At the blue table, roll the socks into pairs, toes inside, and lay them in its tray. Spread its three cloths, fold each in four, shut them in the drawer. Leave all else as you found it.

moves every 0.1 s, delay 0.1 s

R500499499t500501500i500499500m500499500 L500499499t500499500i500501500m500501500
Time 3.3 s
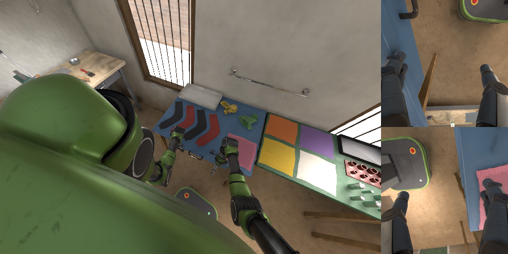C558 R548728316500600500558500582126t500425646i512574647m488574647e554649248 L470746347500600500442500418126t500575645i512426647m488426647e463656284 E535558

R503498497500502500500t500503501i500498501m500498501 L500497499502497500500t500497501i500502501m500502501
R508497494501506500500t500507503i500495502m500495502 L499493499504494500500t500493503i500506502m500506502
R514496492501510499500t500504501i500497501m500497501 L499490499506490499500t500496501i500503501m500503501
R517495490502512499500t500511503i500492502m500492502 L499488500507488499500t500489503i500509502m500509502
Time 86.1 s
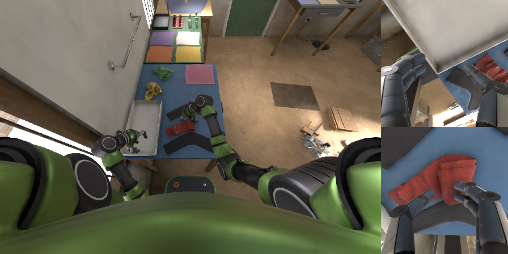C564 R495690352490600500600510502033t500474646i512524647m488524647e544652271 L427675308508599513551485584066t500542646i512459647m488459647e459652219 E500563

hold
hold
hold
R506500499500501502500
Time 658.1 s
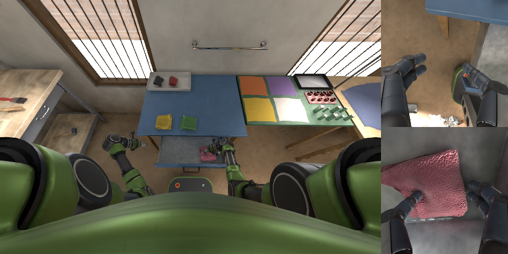C563 R548760318500600500600500500082t500451645i512549646m488549647e562657246 L415715318490596525599509507065t500542645i512460646m488460646e457657236 E500563

R500490499t500503501
R500487499t500501500
R498485500t500499500
R496485499t500497500
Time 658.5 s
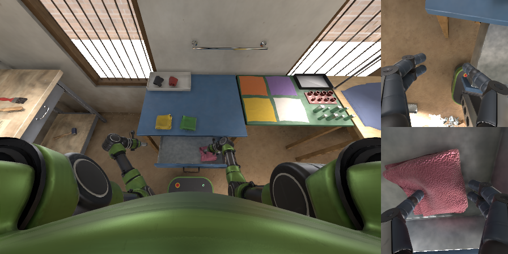C563 R541754325501600500600499497079t500453646i512549646m488549647e553653250 L408711328490596525600509505065t500542645i512460646m488460646e448653244 E500563

R494487500t500497500
R493489500t500497500
R495493500
hold
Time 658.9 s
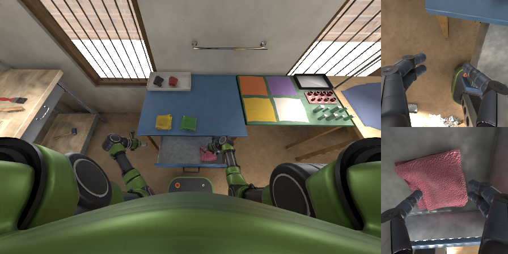C563 R539749325501600500600499497082t500451646i512549646m488549647e553653248 L408711328490596525600509505065t500542645i512460646m488460646e448653244 E500563

hold
hold
R497501496500500499500t500499499i500501500m500501500
R494502492500500498500t500498499i500502500m500502500
R491503490500500497500t500498500
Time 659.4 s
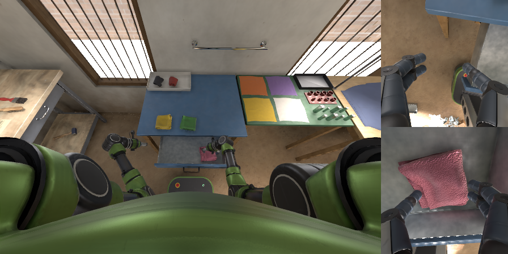C563 R538749325502600500600498497083t500449646i512549646m488550647e553653247 L408711328490596525600509505065t500542645i512460646m488460646e448653244 E500563

R490504489500500497500t500498500i500502500m500502500
R491505490500500496500
R491507491500500496500t500498500i500502500m500502500
R493509493500500495500
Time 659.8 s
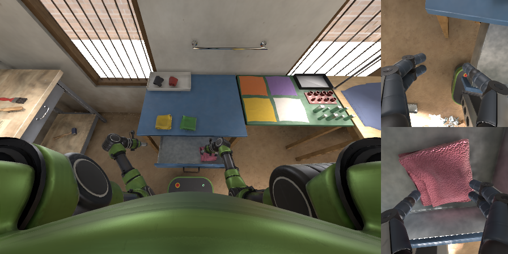C563 R542754314506600500600494500087t500447645i512551646m488552647e562657238 L415715318490596525599509507065t500542645i512460646m488460646e457657236 E500563

R495510495500500495500t500499500
R497511498501500495500
R498511499501500495500
R499511499500500496500
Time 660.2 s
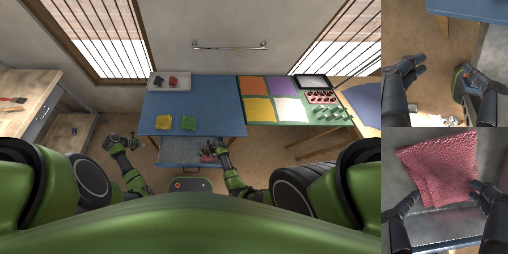C563 R540757313512599500599488500090t500446645i512553646m488553647e562657239 L415715318490596525599509507065t500542645i512460646m488460646e457657236 E500563

R500510499500500496500
R500507499
hold
R501503499
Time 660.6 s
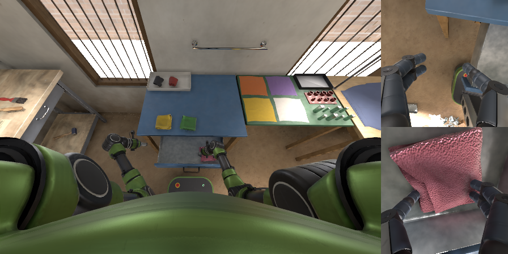C563 R540760313516599500599484500090t500446645i512553646m488553647e562657241 L415715318490596525599509507065t500542645i512460646m488460646e457656236 E500563

hold
hold
R502503499500500501500
R502504499500500502500t500502501i500498501m500497500
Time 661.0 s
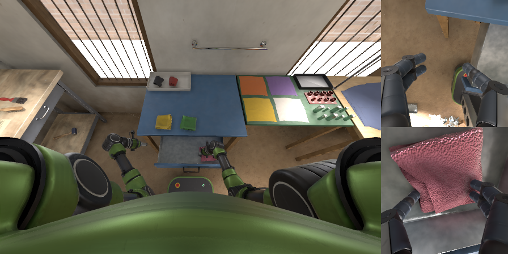C563 R540760313516599500599484500090t500446645i512553646m488553647e562657241 L415715318490596525599509507065t500542645i512460646m488460646e457657236 E500563

R501504499t500506500i500495500m500496500
R499504499t500512500i500491500m500492500
R498503499t500516500i500488500m500489500
R497502498t500516500i500488500m500488500
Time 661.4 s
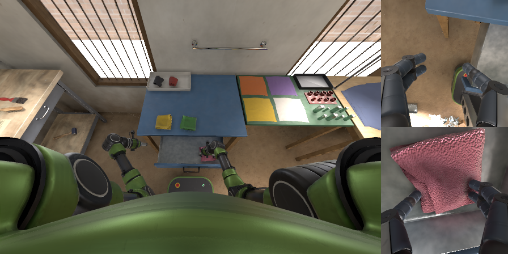C563 R540761313513599500599487500082t500451645i512549647m488550647e562657241 L415715318490596525599509507065t500542645i512460646m488460646e457657236 E500563

R497502498i500489500m500489500
R498502498500500499500t500507499i500491499m500491499
Ri500493500m500493500
Rt500502500i500494500
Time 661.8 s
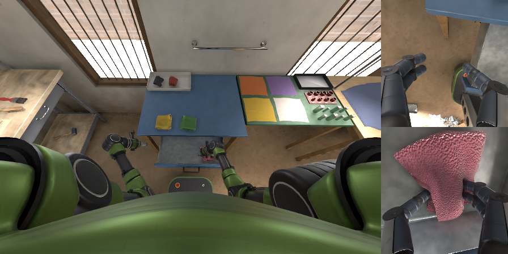C563 R539761313514599500599486500056t500466645i512538646m488539646e562657241 L415715318490596525599509507065t500542645i512460646m488460646e457656236 E500563

Ri500496500
hold
hold
hold
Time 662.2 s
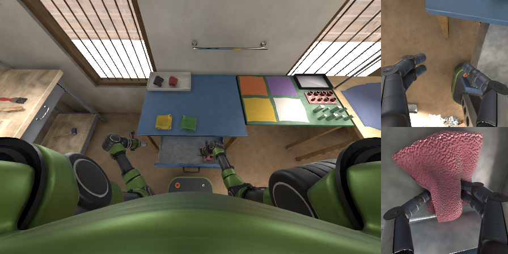C563 R539761313515599500599485500051t500468645i512535646m488536646e562657242 L415715318490596525599509507065t500542645i512460646m488460646e457657236 E500563

Rt500500501
hold
Rt500499500
hold
R500501499500500501500
R501502499500500503500
R501502499500500504500
R501502498500500504500
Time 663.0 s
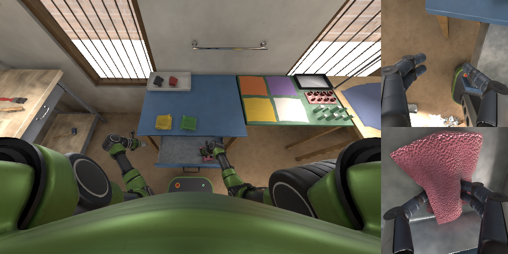C563 R539761313514599500599486500051t500467645i512535646m488536646e562657241 L415715318490596525599509507065t500542645i512460646m488460646e457657236 E500563

hold
hold
hold
R501502498499500502500
R503501498500500503500t500499500i500500501m500499500
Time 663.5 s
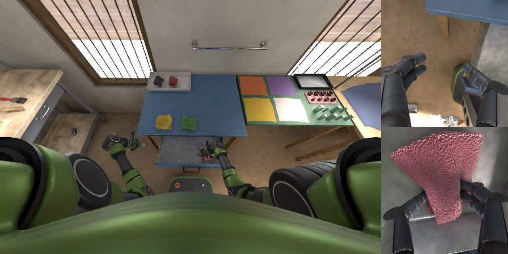C563 R539761313512599500599488499051t500467645i512535646m488536646e562657241 L415715318490596525599509507065t500542645i512460646m488460646e457657236 E500563

R504501498500500504500t500490501i500508501m500507501
R504502498t500494501i500504501m500503501
R504502498t500488500i500513500m500512500
R504502498t500485500i500520500m500520500
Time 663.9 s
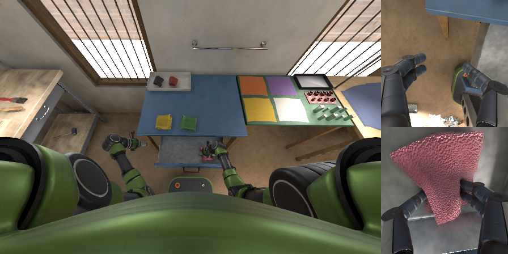C563 R540761313509600500600491499060t500460646i512537646m488538647e562657241 L415715318490596525599509507065t500542645i512460646m488460646e457657236 E500563

Ri500522499m500522499
Ri500518499m500518499
Ri500511499m500510499
R501501499i500506499
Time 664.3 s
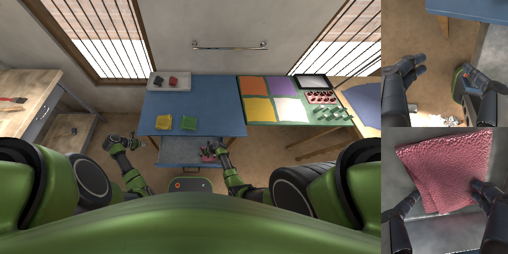C563 R540761313509600500600491499095t500446646i512558646m488558646e562657241 L415715318490596525599509507065t500542645i512460646m488460646e457657236 E500563

Rt500507500i500494501m500493501
Rt500519499i500481502m500481502
Rt500531496i500471501m500471501
Rt500529495i500471499m500471499
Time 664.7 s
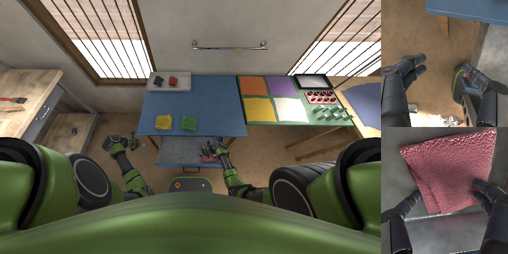C563 R540761313509600500600491499088t500452646i512557646m488558646e562657241 L415715318490596525599509507065t500542645i512460646m488460646e457657236 E500563

Ri500477498m500477498
Rt500509499i500484498m500484498
Rt500503501m500490499
Rt500500502i500494500m500494500
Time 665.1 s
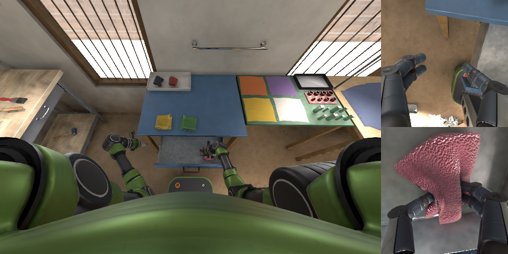C563 R533757320509600500600491497033t500480642i512530645m488530645e553653248 L408711328490596526600509505065t500542645i512460646m488460646e448653245 E500563

Rt500499502
Rt500498501i500498501m500498501
Rt500498501m500499501
Ri500499501
Rt500499501
Rt500499501m500500501
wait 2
